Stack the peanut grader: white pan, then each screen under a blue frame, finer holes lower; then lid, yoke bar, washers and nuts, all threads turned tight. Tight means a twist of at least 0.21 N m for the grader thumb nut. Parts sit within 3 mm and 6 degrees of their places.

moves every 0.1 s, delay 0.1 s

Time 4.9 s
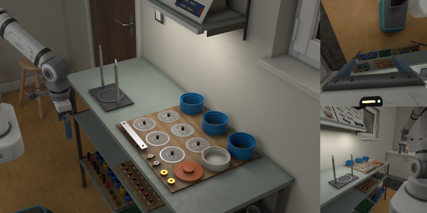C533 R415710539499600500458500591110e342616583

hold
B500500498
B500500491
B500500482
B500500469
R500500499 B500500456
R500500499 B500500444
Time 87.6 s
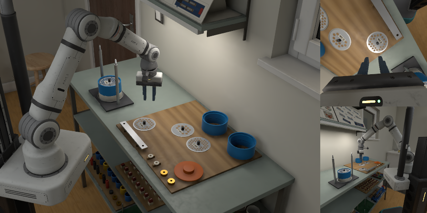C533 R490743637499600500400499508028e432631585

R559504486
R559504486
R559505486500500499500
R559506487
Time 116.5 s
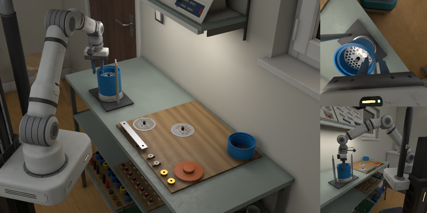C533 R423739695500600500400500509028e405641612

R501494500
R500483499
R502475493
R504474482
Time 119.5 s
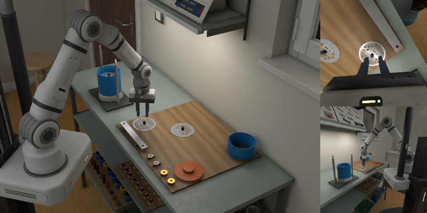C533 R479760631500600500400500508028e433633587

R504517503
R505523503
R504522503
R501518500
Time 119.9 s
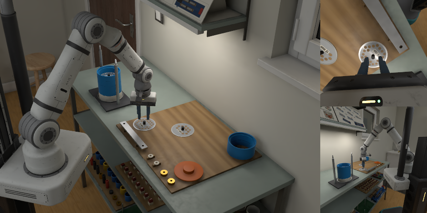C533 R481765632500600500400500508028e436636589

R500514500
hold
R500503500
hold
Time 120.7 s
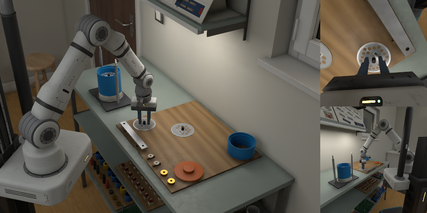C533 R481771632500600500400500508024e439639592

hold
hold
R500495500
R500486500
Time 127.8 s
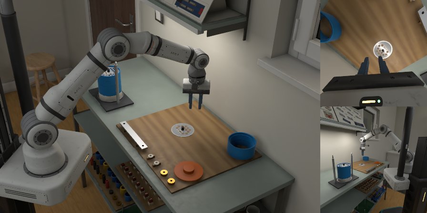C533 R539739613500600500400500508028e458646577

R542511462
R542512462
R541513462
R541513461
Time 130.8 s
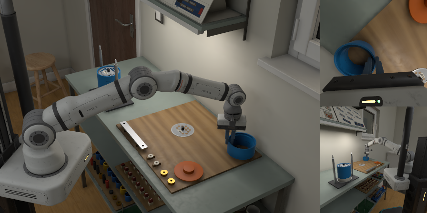C533 R571762583500600500400500508009e483678565

R500480500
R499482500
R500488500
hold
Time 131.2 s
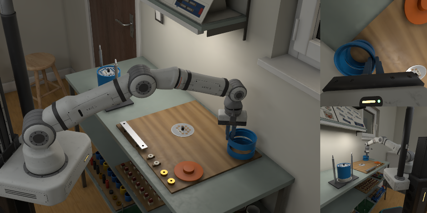C533 R571755583500600500400500509009e482675565

hold
hold
R490494510
R479489521
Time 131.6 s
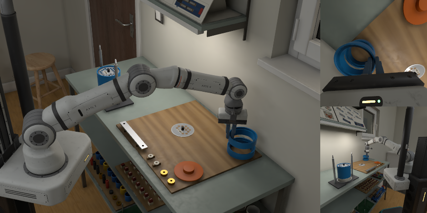C533 R570754584499600500400499509009e481674565

R468485533
R462485538
R460486541
R459486541
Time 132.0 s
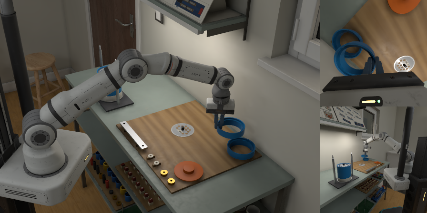C533 R558749597500600500400500509009e474663570

R459486541
R460486541
R460487541
R459487541
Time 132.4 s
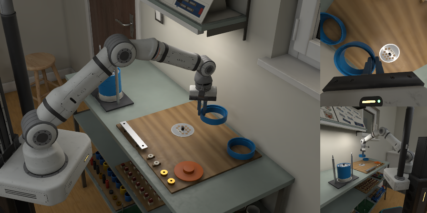C533 R541744613500600500400500509009e463652577

R459487541
R459487542
R460488542
R460488541
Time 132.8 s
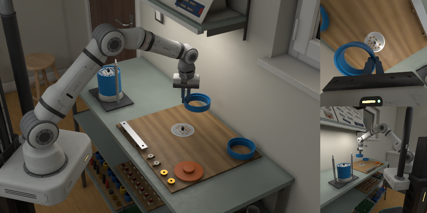C533 R525739629500600500400500508009e453645583

R459488540
R459487541
R459487541
R459488541
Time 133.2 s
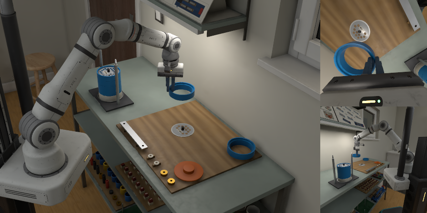C533 R507733648500600500400501509009e441640590

R459489541
R459490540
R458490540
R458490540
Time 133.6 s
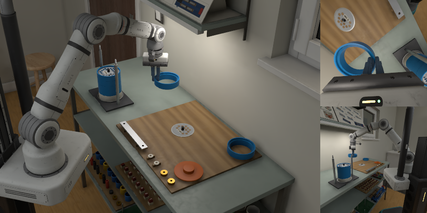C533 R490729664501600500400501509009e433639597

R457490540
R456492539
R455493537
R454493536
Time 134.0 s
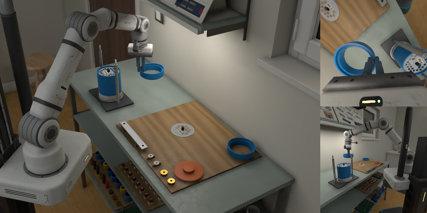C533 R472726680501600500400501509009e426640603

R453493534
R451494531
R448495527
R446496522500499501500
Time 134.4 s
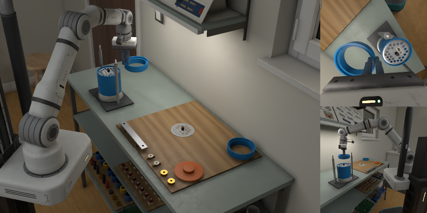C533 R455724691501600500400501509009e419641608

R444498514
R444500506
R449504499
R457509496
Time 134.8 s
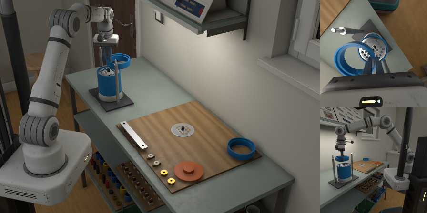C533 R431723696500600500400500508009e407639609

R473516496
R488520497
R497519499
R500514499
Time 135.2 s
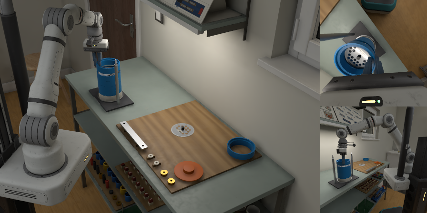C533 R423730694500600500400500508009e404638609

R500506500
hold
hold
hold
R500500500500500500519
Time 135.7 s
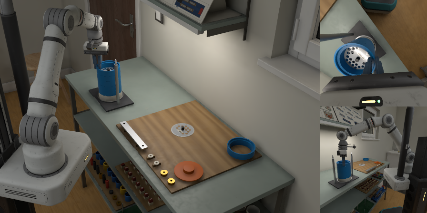C533 R423732695501600500400501508009e404639610

hold
hold
hold
hold
hold
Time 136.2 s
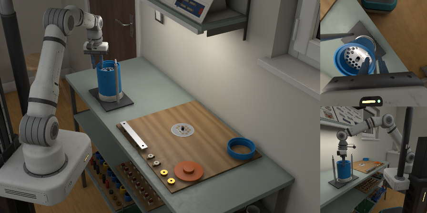C533 R423732695501600500400501508028e404639610

R501494500
R501483500
R509476498
R522478494
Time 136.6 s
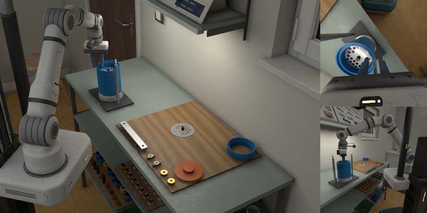C533 R424730695500600500400500508028e404638609

R537484490
R548487487
R554490483
R556494479
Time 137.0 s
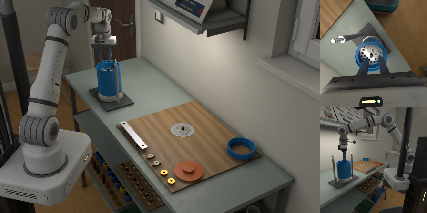C533 R439722691500600500400500508028e412636605

R555500476
R553506472
R550512468
R547516466
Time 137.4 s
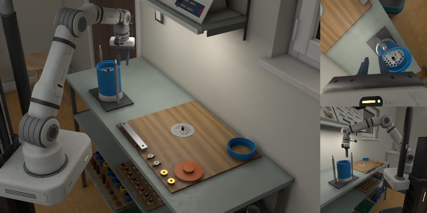C533 R458722682500600500400500508028e419636602

R544518464
R542520463
R541521461
R540522460
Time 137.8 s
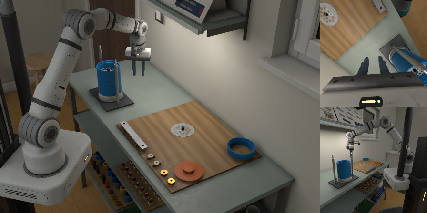C533 R479730666500600500400500508028e429636596

R539523460
R539523460
R539522460
R539522460
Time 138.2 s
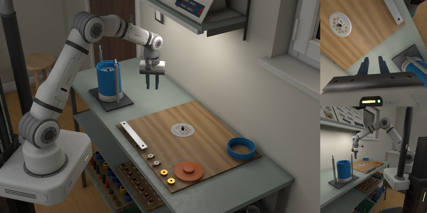C533 R493738652500600500400500508028e435637592

R538523460
R538524460
R538525461500501499500
R538525461
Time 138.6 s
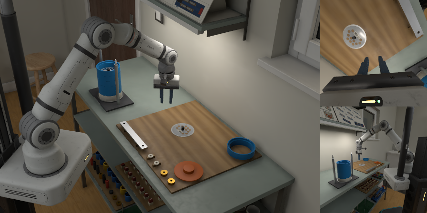C533 R508747636499600500400499507028e445640587

R534525466
R527523473
R517517483
R507508492
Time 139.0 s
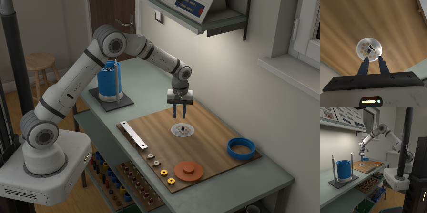C533 R523758621500600500400500508028e456648583

hold
hold
hold
hold
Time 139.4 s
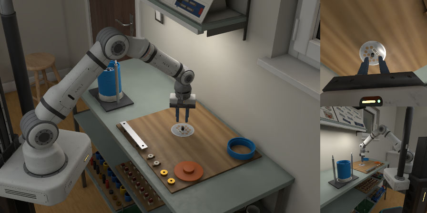C533 R523760620500600500400500508028e456648583

R501508501
R502517502
R503524502
R502523501
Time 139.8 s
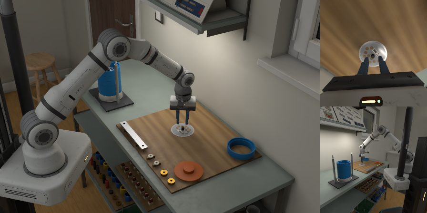C533 R524764621500600500400500508028e458649583

R501518500
R500513500
R500507500
hold
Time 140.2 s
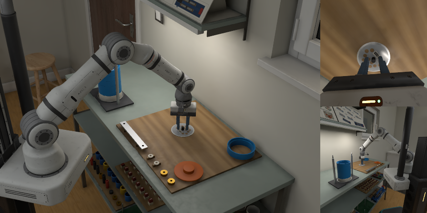C533 R524771621500600500400500508028e461654585

R500500500
R500500500500500500472
hold
hold
hold
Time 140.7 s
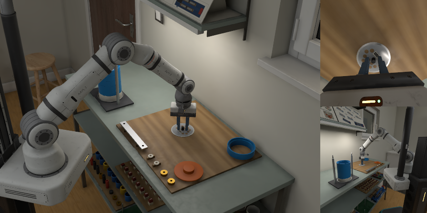C533 R524771621500600500400500508020e461654585

hold
hold
R500498500
R500490500
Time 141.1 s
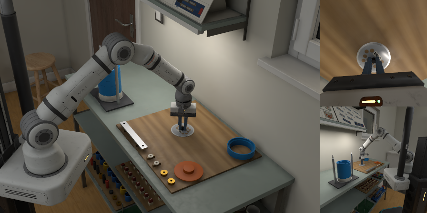C533 R524771621500600500400500508011e461654585

R500482500
R499478500
R499480500
R500487500
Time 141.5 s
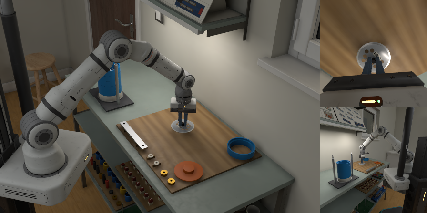C533 R524765621500600500400500508011e459651584

hold
hold
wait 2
R492492509
R484484519
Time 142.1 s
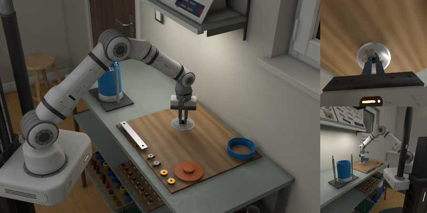C533 R524763621500600500400500508011e458650584

R474476530
R470475534
R467475538
R467476539
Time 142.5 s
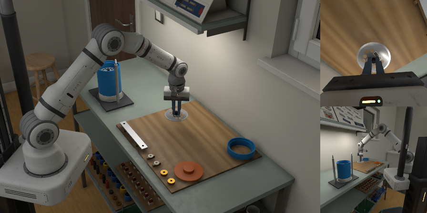C533 R514753633501600500400501508011e448644588

R466476539
R467475539
R466476539
R466476539
